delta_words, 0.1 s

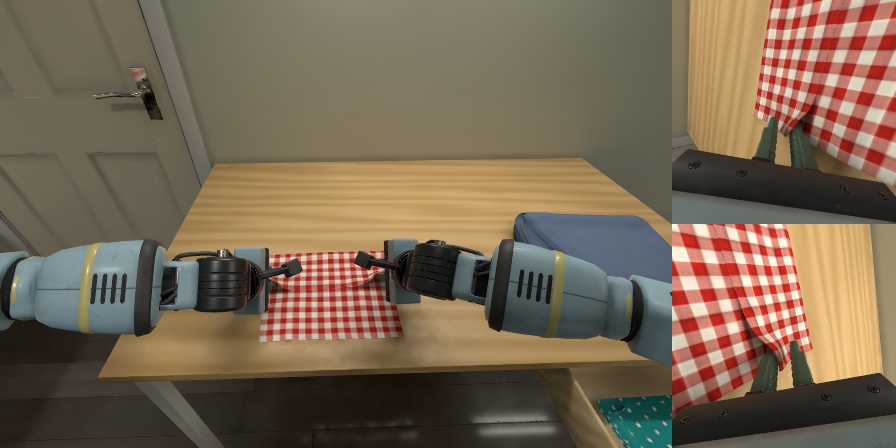R 96 486 426, -22 72 65, -2 -67 74, 17. L -137 488 407, 11 74 66, 2 67 -75, 17. Base. Head 5 40. Camera 1292, 0 65 76, 100 0 0

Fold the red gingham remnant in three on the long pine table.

R left 1 up 1 near 1 tipaway 0 L near 1 tipaway 0 B500500500 E500500
